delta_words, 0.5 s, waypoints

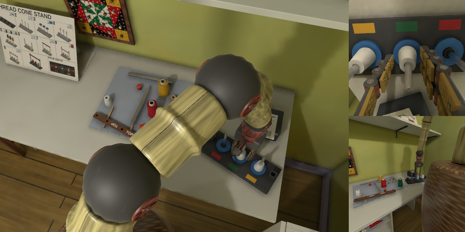R 217 1038 411, 0 100 0, -80 0 60, 46. Base. Camera 1931, -4 87 49, 100 4 0

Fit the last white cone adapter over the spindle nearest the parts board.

R left 5 up 94 away 2 tipaway 0 B500500500
